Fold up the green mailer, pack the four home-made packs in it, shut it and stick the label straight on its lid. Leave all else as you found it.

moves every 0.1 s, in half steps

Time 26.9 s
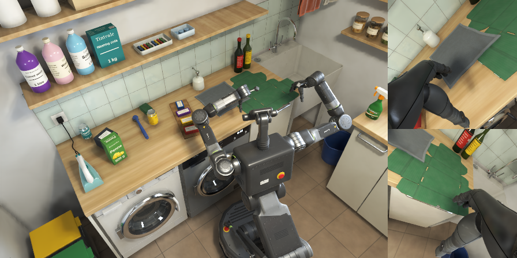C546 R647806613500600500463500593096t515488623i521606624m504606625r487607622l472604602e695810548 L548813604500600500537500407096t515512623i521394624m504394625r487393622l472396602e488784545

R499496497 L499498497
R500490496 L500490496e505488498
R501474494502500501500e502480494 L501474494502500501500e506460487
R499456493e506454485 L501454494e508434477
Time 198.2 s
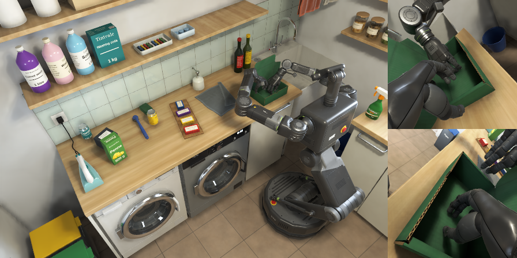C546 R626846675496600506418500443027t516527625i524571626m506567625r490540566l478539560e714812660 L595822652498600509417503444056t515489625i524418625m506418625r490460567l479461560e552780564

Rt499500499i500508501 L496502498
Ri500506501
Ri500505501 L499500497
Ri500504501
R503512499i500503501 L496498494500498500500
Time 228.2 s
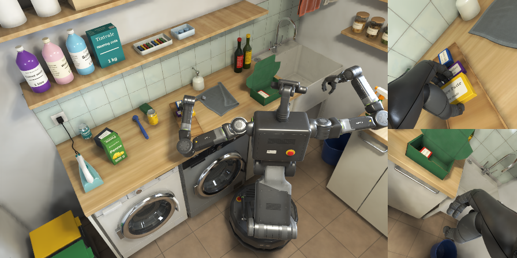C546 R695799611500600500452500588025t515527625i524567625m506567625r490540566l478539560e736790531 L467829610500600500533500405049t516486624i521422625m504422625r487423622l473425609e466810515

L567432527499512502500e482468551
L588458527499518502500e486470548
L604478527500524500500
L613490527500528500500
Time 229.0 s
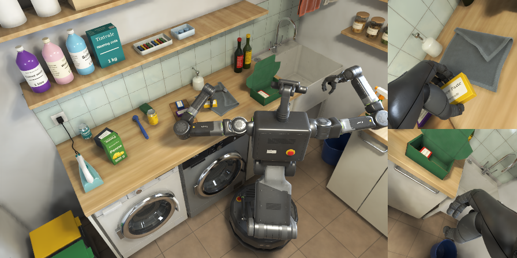C546 R695799611500600500452500588025t515527625i524567625m506567625r490540566l478539560e736790531 L509818621500600500499500400049t515486624i521422625m504422625r487423622l473425609e462795536

L615494526501528498500
L614492528500528500500
L614492528500528500500
L613492527501528498500e527440584
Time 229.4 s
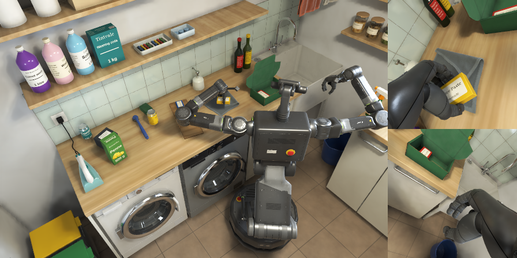C546 R695799611500600500452500588025t515527625i524567625m506567625r490540566l478539560e736790531 L532817626500600500480500402049t515486624i521422625m504422625r487423622l473425609e464784553

L613494525501528498500
L613492527500528500500
L613494525500528500500
L612492529501528498500
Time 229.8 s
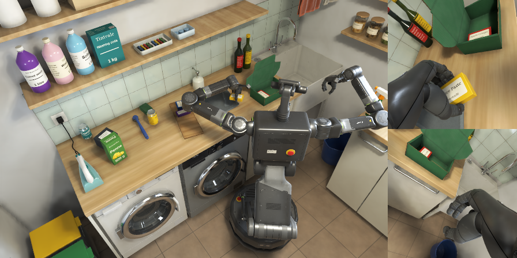C546 R695799612500600500452500588025t515527625i524567625m506567625r490540566l478539560e736790531 L556817631499600499461499408049t515486624i521422625m504422625r487423622l473425609e473772572

L609494530501528498500e565460581
L605496539501526498500e574466580
L601498548501526498500e578472575
L597500562503524499500
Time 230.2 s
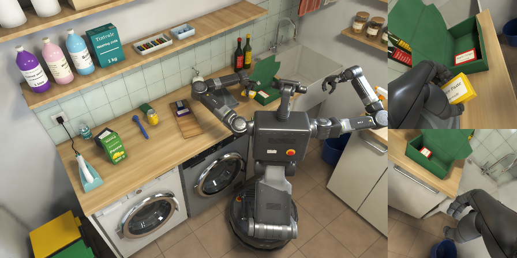C546 R695799612500600500452500588025t515527625i524567625m506567625r490540566l478539560e735790531 L577816640500600499444499417049t515486624i521422625m504422625r487423622l473425609e488765588

L592502568503522499500
L591502572501522498500
L586502572501522498500
L586502574503522499500
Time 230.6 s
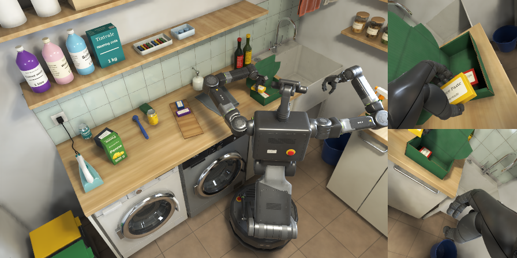C546 R695799612500600500452500588025t515527625i524567625m506567625r490540566l478539560e736790531 L596817654500600499432499427049t515486624i521422625m504422625r487422622l473425609e506766601

L586502572503520499500e600514550
L586502572503520499500
L586500572503522499500
L586502574502522501500
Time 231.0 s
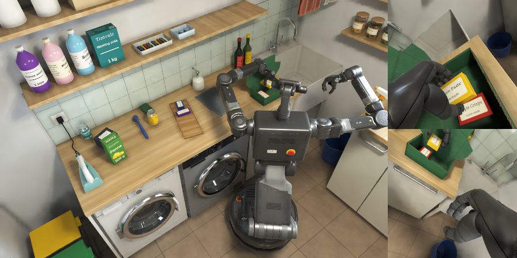C546 R695800612500600500452500588025t515527625i524567625m506567625r490540566l478539560e736790531 L615818668500600500422500438049t515486624i521422625m504422625r487422622l473425609e526770610

L581500570500520500500
L552500546501512498500
hold
hold
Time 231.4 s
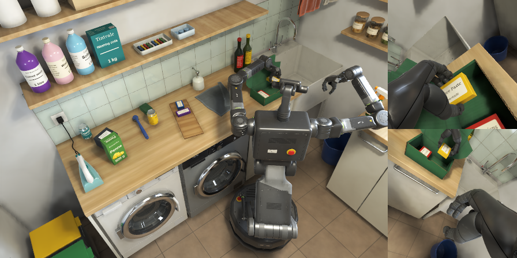C546 R696800612500600500452500588025t515527625i524567625m506567625r490540566l478539560e736790531 L625819676500600499417500444049t515486624i521422625m504422625r487422622l473425609e544776613

L490494498503500499500
hold
L498514499
L498544499
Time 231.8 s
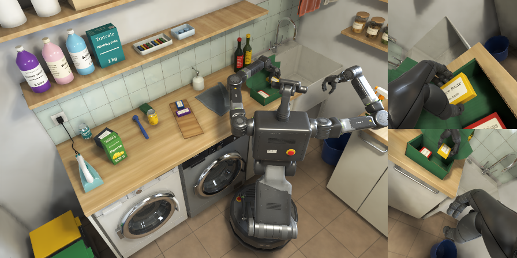C546 R695799612500600500452500588025t515527625i524567625m506567625r490540566l478539560e735790531 L624821676500600500417500444049t515486624i521422625m504422625r487422622l473425609e543776614

L496568498m501504500e498530506
L496578500e498534504
L496576498e502534505
L497570497
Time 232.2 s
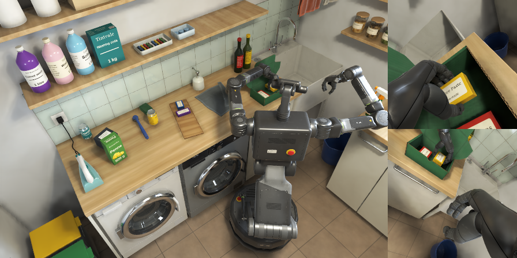C546 R695800612500600500452500588025t515527625i524567625m506567625r490540566l478539560e736790531 L624837676500600500417500444049t515486624i521422625m505422626r487422622l473425609e543783614

L497558497
L499544497
L498528499
L498510499
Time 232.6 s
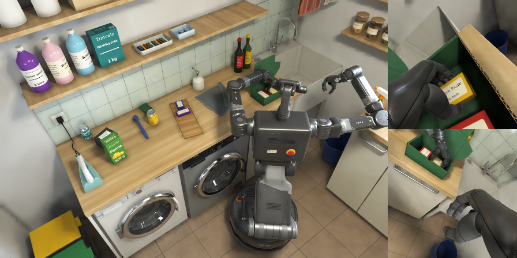C546 R695799612500600500452500588025t515527625i524567625m506567625r490540566l478539560e736790531 L624845676500600500417500444049t515486624i521422625m505422626r487422622l473425609e543788615

hold
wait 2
L497500497
L495500496
L493498495
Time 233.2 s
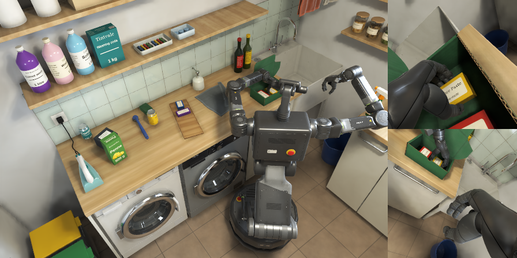C546 R695799612500600500452500588025t515527625i524567625m506567625r490540566l478539560e736790531 L624845676500600500417501444049t515486624i521422625m505422626r487422622l473425609e542788615

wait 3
L497500497t500490499i500505499m500503499r500502500
Lt500498500i500501500m500501500r500501500l500501500
Lt500501500i500499500m500499500r500499500l500499500
Lt500501500i500499500m500499500r500498500l500498500
Lt500501500i500498500m500498500r500498500l500497500
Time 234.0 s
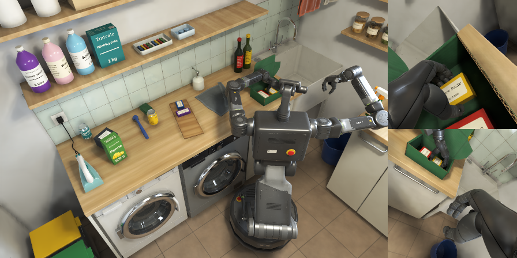C546 R695799612500600500452500588025t515527625i524567625m506567625r490540566l478539560e735790531 L623845676500600500417501444053t515488624i521420625m505420626r487420622l473423609e542788615

Lt500502500i500498500m500497500r500497500l500497500
Lt500506500i500493500m500492500r500493500l500490500
Lr500493500l500488500
Lt500503500m499494500l500493500
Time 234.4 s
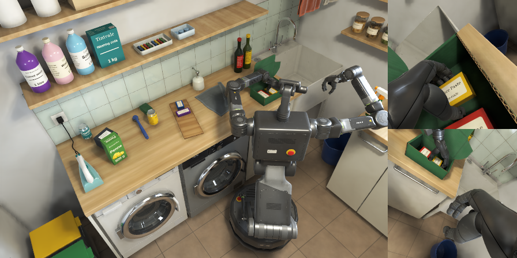C546 R695799612500600500452500588025t515527625i524567625m506567625r490540566l478539560e735790531 L623846676500600500417500444065t515493625i521414625m505413626r487413622l473411609e542788615

Lm499496500
L498486499l499500500
L498454499l499499500
L498420499m500501500
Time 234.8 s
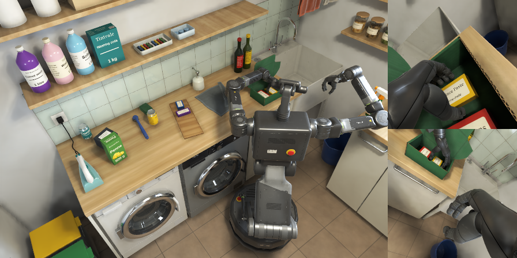C546 R695800612500600500452500588025t515527625i524567625m506567625r490540566l478539560e736790531 L623840676500600500417500444067t515494625i521413625m504411626r487412622l472410609e542787615

L495402496m500502500e498444495
L488404488e490442493
L470414478500498500500e468450493
L453428467500494500500e444458489
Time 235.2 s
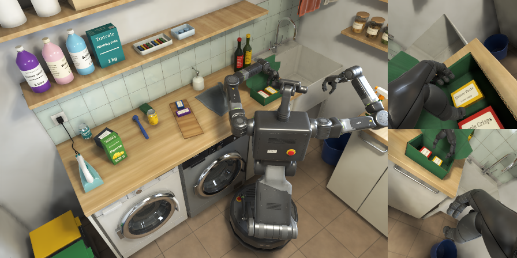C546 R695800612500600500452500588025t515527625i524567625m506567625r490540566l478539560e736790531 L620823673500600500418500443066t515494625i521413625m504412626r487412622l472410609e538776613

L434450452500490500500e418460482
L420466439500484500500e405456472
L411486429498480499500
L410492426498478499500
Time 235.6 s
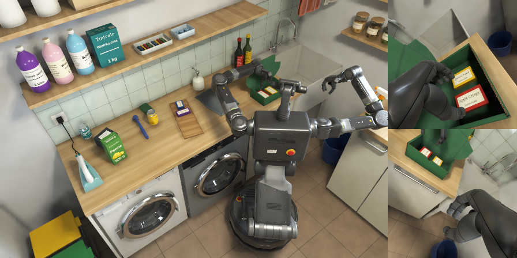C546 R695800612500600500452500588025t515527625i524567625m506567625r490540566l478539560e735790531 L604817661501600501425501434066t515494625i521413625m504412626r487412622l472410609e519768608

L412496427499478502500
L411496429499476502500
L410496426497476501500
L409494428498478499500e419494441
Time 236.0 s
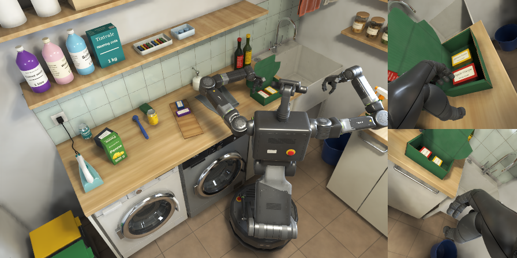C546 R695799612500600500452500588025t515527625i524567625m506567625r490540566l478539560e736790531 L586816647500600500437500423066t515494625i521413625m504412626r487412622l472410609e500765598

L409494432500478500500e419496435
L405496437499482502500
L403498453501490503500
L398500473503500503500
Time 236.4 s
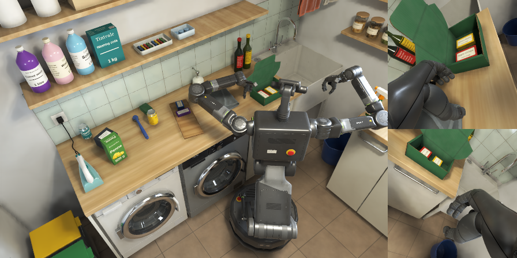C546 R695799611500600500452500588025t515527625i524567625m506567625r490540566l478539560e736790530 L567816636500600502445501416066t515494625i521413625m504412626r487412622l472410609e484767584

L391498494506510507500
L388498506506516507500
L388500512508518508500
L388500512508520508500
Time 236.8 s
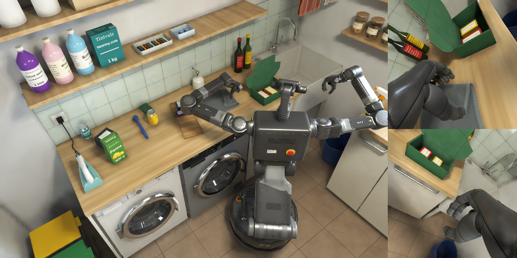C546 R695799612500600500452500588025t515527625i524567625m506567625r490540566l478539560e736790530 L545816637496600507436503423066t515494625i521413625m504412626r487412622l472410609e471776569

L388500512508520508500
L385500513508520506500
L388500512508520506500
L386498512509520508500
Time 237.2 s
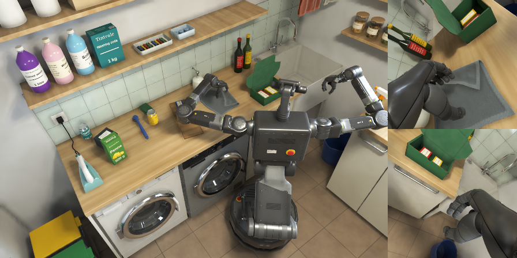C546 R695799611500600500452500588025t515527625i524567625m506567625r490540566l478539560e736790530 L522816640493599513426504433066t515494625i521413625m504412626r487412622l472410609e465783557

L388498512509520508500
L388500512508520508500
L390500513508520508500
L390500513508520508500
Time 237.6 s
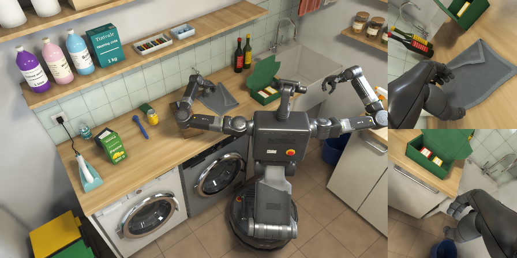C546 R695799611500600500452500588025t515527625i524567625m506567625r490540566l478539560e736790530 L500816643491598520418504444066t515494625i521413625m504412626r487412622l472410609e463787550

L387500514509520508500
L388500512509520508500
L388500512509520508500
L388498512508520508500
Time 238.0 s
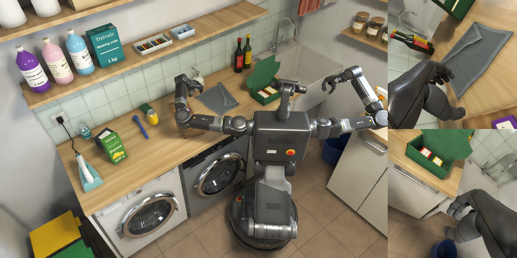C546 R695799611500600500452500588025t515527625i524567625m506567625r490540566l478539560e736790530 L477816646490596527410503456066t515494625i521413625m504412626r487412622l472410609e463787550

Re502500501 L388498512508520508500e509482530
L390500513508520508500e513478540
L397506512508518508500e518478549
L410524511508516508500e521484553
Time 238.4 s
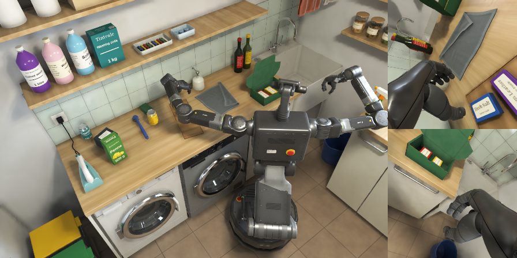C546 R695799611500600500452500588025t515527625i524567625m506567625r490540566l478539560e735790530 L455817648490594534405502468066t515494625i521413625m504412626r487412622l472410609e466783558

L435546509506510507500
L459556504503506503500
L482540501501502503500
L496514500
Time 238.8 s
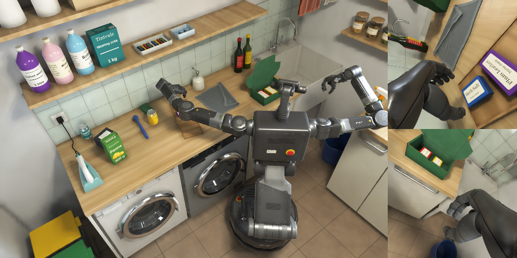C546 R695799612500600500452500588025t515527625i524567625m506567625r490540566l478539560e735790531 L448826650490593536404500472066t515494625i521413625m504412626r487412622l472410609e468784565

L501500498
hold
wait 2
L502498501
L506496502
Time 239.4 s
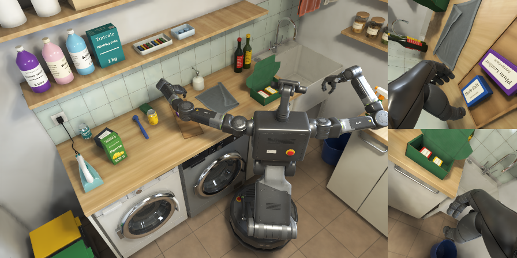C546 R695799612500600500452500588025t515527625i524567625m506567625r490540566l478539560e735790531 L448826650489593536404500472066t515494625i521413625m504412626r487412622l472410609e468784564

hold
hold
hold
L501526498
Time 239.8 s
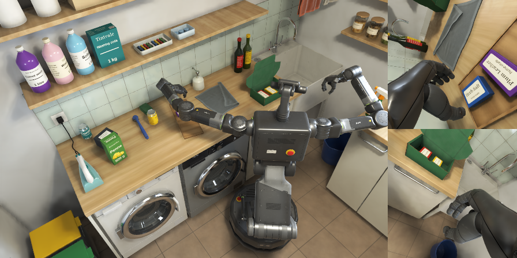C546 R695799612500600500452500588025t515527625i524567625m506567625r490540566l478539560e735790531 L448826650489593536404500472066t515494625i521413625m504412626r487412622l472410609e468784564

L499554497
L498566495
L499558497
L501550498
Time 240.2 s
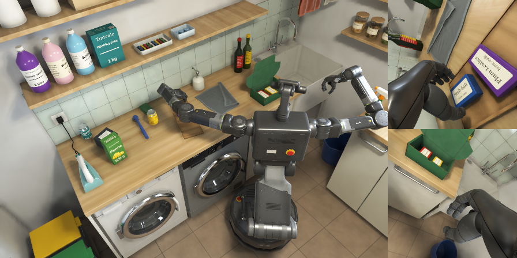C546 R695799612500600500452500588025t515527625i524567625m506567625r490540566l478539560e735790531 L448838649489593536404500472066t515494625i521413625m504412626r487412622l472410609e467787564

L503544499
L502526501
L502508501
hold
